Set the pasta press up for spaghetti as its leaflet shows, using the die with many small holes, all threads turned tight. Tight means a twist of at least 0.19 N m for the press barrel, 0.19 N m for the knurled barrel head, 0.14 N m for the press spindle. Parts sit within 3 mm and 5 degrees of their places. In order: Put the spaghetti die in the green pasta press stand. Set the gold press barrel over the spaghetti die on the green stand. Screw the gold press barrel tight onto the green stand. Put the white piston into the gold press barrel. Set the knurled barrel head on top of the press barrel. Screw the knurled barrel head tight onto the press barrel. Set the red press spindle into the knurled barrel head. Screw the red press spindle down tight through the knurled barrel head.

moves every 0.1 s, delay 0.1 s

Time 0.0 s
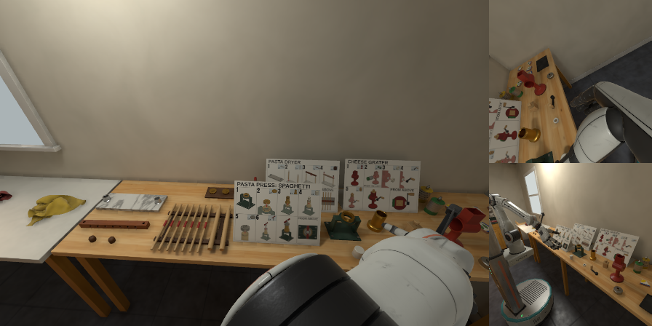C532 R631628339519556580578540453137t521485675i530648677m506649678r482650673l460647646e509537257

hold
Ri499500500m500498500
Ri497500500m500473498r500485502l500497502
Ri494500500m501437479r501441491l502469509
Ri493500499m502423446r502417458l509424494
Rm503446439r503431425l510414454
Rm502478457r502469435l506446436
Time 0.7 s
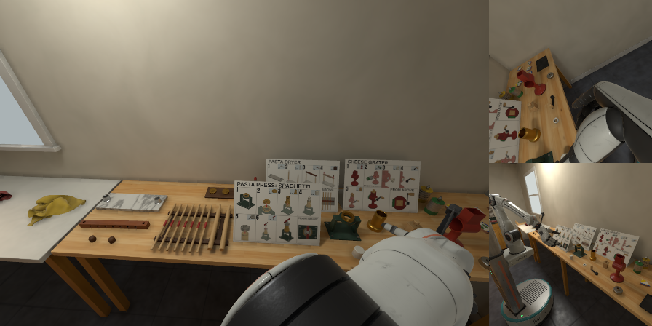C532 R631628339519556580578541453100t521484675i522644678m508566627r484562629l468569637e509537257

Rm501496484l501487452
Rm500499491r501500492l499502479
Rr501500497l501500495
R494498504499499499500l501500497
R485496511499497499500i500501500l501501497
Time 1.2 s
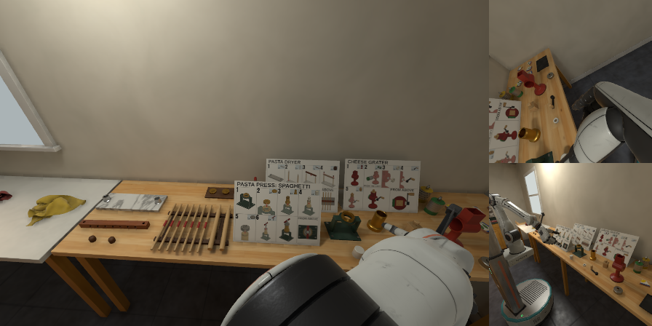C532 R630628340519557580579540453097t521484675i522643678m508562606r486557594l469554588e508537256

R476494519498496498500t500506501i500496500
R476494519497495498500t500511501i500490500
R485495512t500513501i500488500
Rt500513500i500489499
Rt500512500i500488500
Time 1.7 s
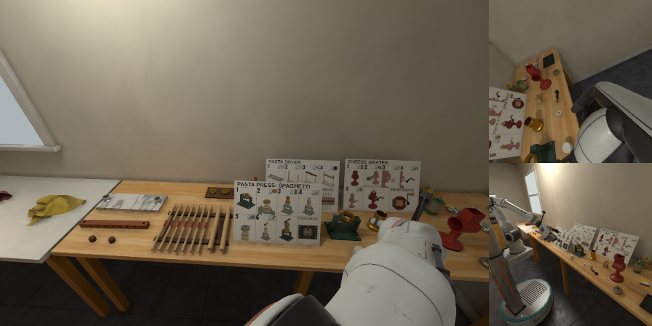C532 R622626346516559579582536456075t522499677i522630678m508562606r486557594l470556585e506538251

R500501501t500512500i500488500
Rt500513500i500487499
Rt500512500i500488493
Rt500510499i499492493
Rt500509494i499495492
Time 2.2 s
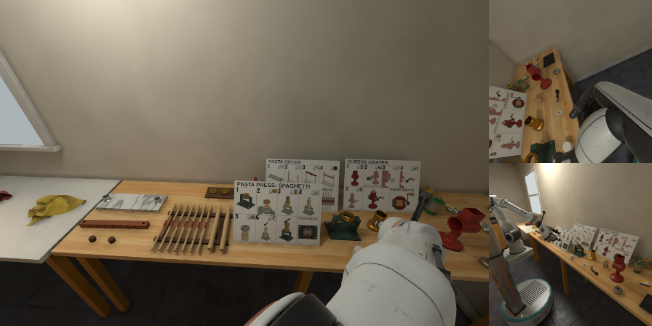C532 R621626346516559579582537456048t522517677i522610674m508562606r486557594l470556585e506538251

Rt500507493i499499500
Rt500504501i501493498m500500498r500500498l501500498
Rt499495505i500499498m500500499r499500500l501500500
R499499502t500497502r500500501
R492497510499498499500t500501495m500500501l500500501
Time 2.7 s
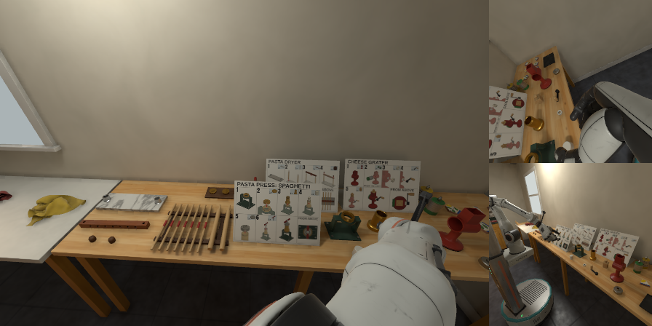C532 R621626346516559579582537456042t521521676i521606668m508562605r486557593l470556585e506538251

R482495521498496498500t500505491
R474493531497494498500t500508496i501495499m500500499r500500499l500500499
R468491537496492497500t499500498i500501500m501500500r499500500l500500499
R466492539496492497500t500499498l501500500
R464492539496492497500m500500501
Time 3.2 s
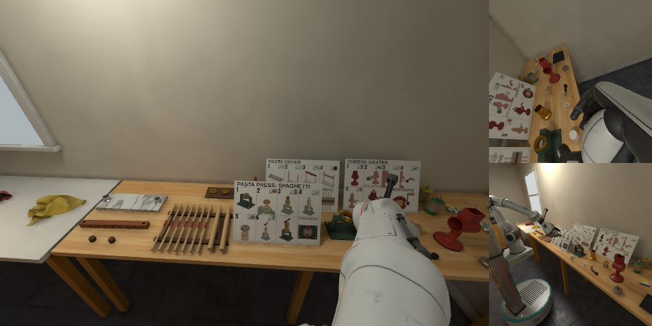C532 R609622360512562577587531462036t521527669i521605667m509562605r486557594l470556584e509538246

R463493539496491497500i500501500
R463493539496491498500
R463494538496491498500
R462493537496490498500
R462494536497490498500
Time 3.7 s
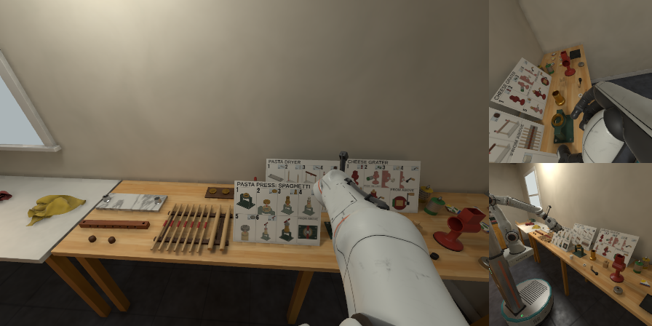C532 R590618381505568573594522473038t522526666i521607667m509562606r485557594l470556585e520536248

R462494536497491497500
R461495536496491497500
R460495536496491498500
R461496534496491498500
R460496534496491498500
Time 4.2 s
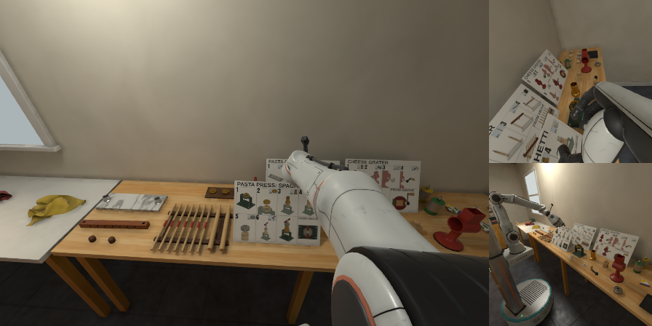C532 R568615400499573568598515486038t522526666i521607667m509562606r485557594l470556585e526534259

R460496533497491498500
R460497533497491497500
R460498532496491497500
R458498532496491498500
R457499531497492498500
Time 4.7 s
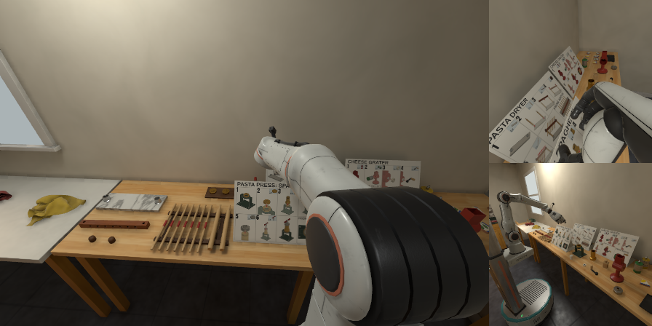C532 R544614420493580560600508501038t522526666i521608667m509562606r485557594l470556585e526535278

R458500530497492497500
R458501530497491497500
R458502530497491498500
R457503529497491498500
R457504527496492498500
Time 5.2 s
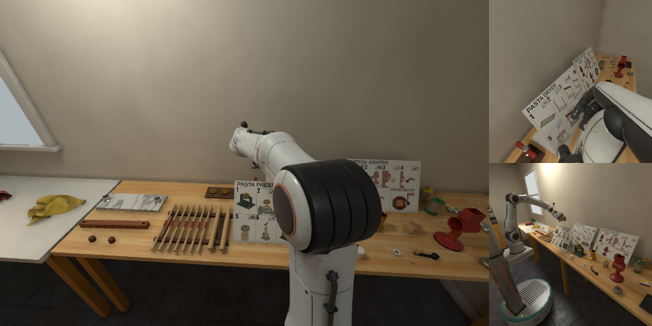C532 R520616436489584553599503515038t522526666i521608667m509562606r485557594l470556585e520539295

R461506524497493498500
R467506520498493498500
R480503511
R494500503
hold
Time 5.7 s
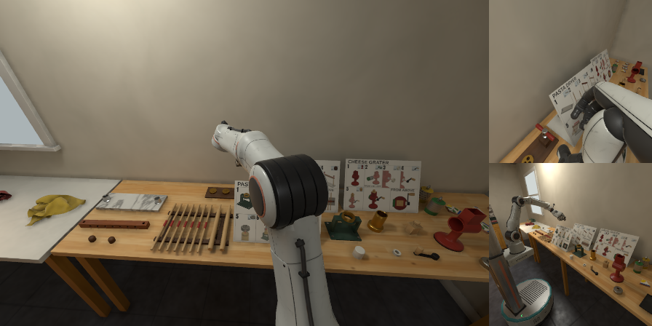C532 R506618444488587548597500524038t522526666i521608667m509562606r485557594l470556585e515544306

hold
hold
hold
R502498499
R502498498
hold
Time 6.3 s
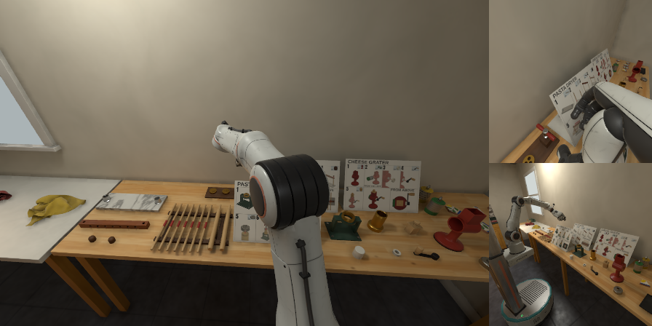C532 R506618444487587548597501524038t522526666i521608667m509562606r485557594l470556585e515544305

hold
hold
B504500500
B515500500
B531501500
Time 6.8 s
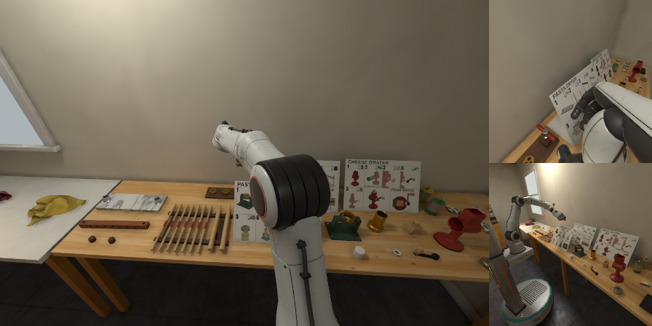C531 R506618445487586549597501524038t522526666i521608667m509562606r485557594l470556585e515544305

B543501500
B545501500
B537500500
B523500500
hold
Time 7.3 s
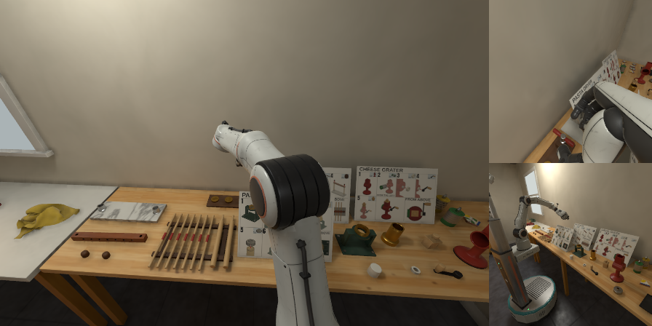C532 R506619444487587548597501524038t522526666i521608667m509562606r485557594l470556585e516544303

hold
hold
hold
hold
hold
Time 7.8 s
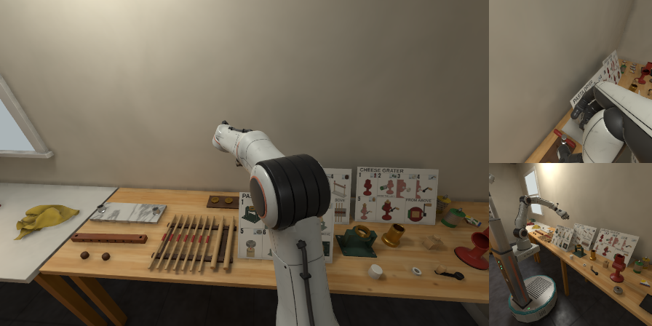C532 R506618444487587548597501524038t522526666i521608667m509562606r485557594l470556585e515544305

hold
R493510503498495498500
R486522508495490496500
R480532512493488495500
R478533513493486494500
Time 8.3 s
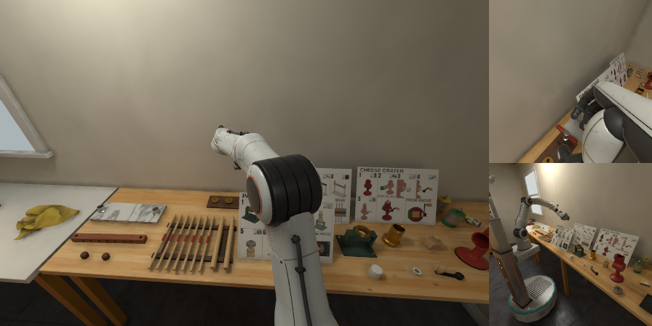C532 R502625447487590542594499533038t522526666i521608667m509562606r485557594l470556585e514546308

R477536513492485494500
R478536513493484494500
R478538513493484494500
R478538513493484495500
R479538512493485495500
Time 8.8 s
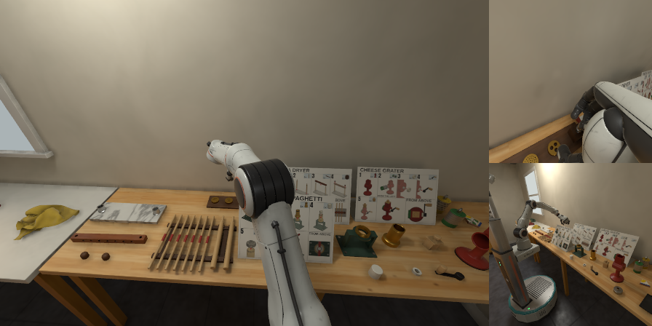C532 R490646453489596524581495559038t522526666i521608667m509562606r485557594l470556585e508555320

R480538511493485494500
R480539511493484494500
R481540511492484495500
R485540510493485495500
R488538508494486495500
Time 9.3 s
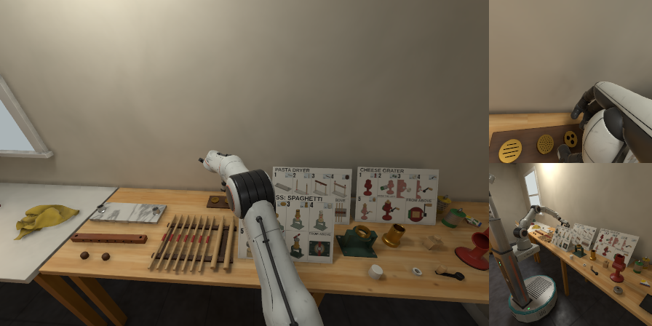C532 R479668459496600506560498580038t522526666i521608667m509562606r485557594l470556585e502570333

R493532504496491497500
R497526501499495499500
R500514500
hold
hold
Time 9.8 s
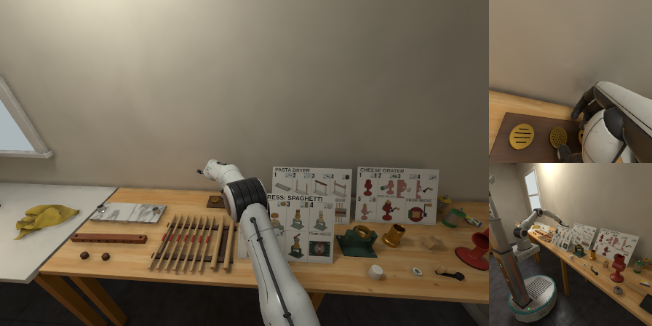C532 R476682460500600500550500587038t522526666i521608667m509562606r485557594l470556585e500580339

R501499499
R501501499
R501507498
R502515497t500502496i500498496
R501517497500500499500t500503500i501497500m500500499r500500499l500500499
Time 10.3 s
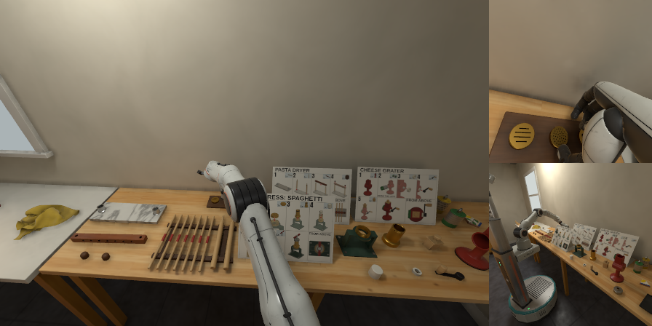C532 R476684460500600500550500587038t522526666i521607667m509562606r485557594l470556585e500580339

R501514498t500501497i500498497m500500499r501500500l500499500
R500512499500500500500t501504494i501498497m500500499l500499500
R501514499t500503499i500497499m500500499r500501499l500500499
R501515499t500500498i500499497m500500501r500501500l500501500
R501513499t500500499i500500499m500500501
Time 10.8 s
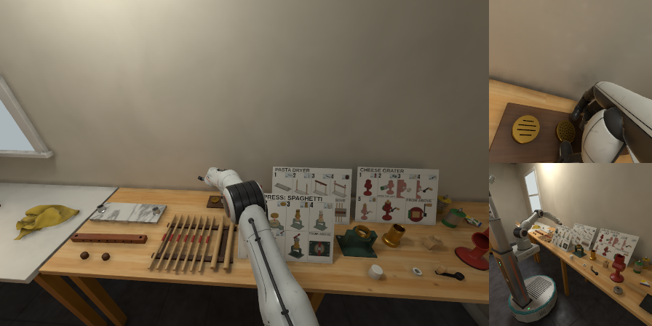C532 R477694460500600500550500587031t522531662i522603663m509562605r486557593l469555584e499585341

R501510499t500503498i500497498m500500498r500500498l501500499
R501507500t501501496i500500498m500500501r499500500l501500500
Rt500502500i500498499m500500499r500500499l500500499
Rt501505499i501495498m500500496r500501496l500501497
Rt501508499i501492498r500500496l501501496
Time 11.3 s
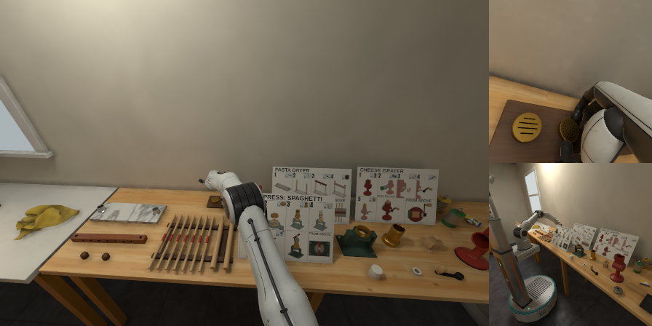C532 R477696460500600500550499587029t522532658i523600660m509562603r486558592l469556583e498587342

Rm500500495r500500496l501501496
Ri501496498m500500496r500500496l501501497
Rt501506499i501496499m500500496r500501496l501501497
Rt502509495i502492496m500500496r500501496l500501497
Rt502510495m500500496r500501496l500501497
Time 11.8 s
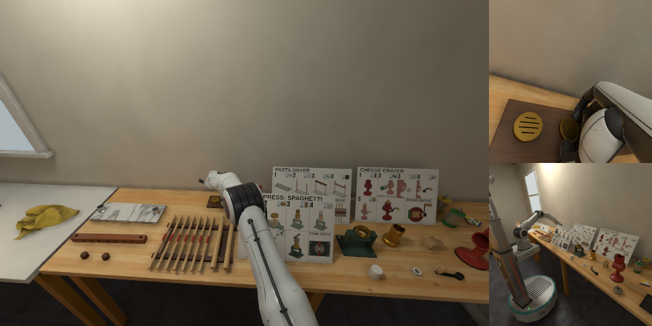C532 R477697460500600500550500587025t522534657i524598658m509562596r486558586l470558577e498587342

Ri501492496m500500496r499501496l500501497
Rm500500496r499501496l500501497
R500500498
Rt500508497m500501497r500502498
hold
